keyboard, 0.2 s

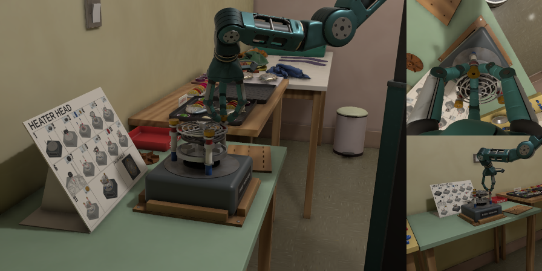R 57 312 1167, 0 100 -1, 6 -1 -100, 20, tips 0 -19 152, 15 9 152, -17 10 152. Base. Camera 517, 0 30 95, 100 -1 0

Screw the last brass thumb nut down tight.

> e22 x14
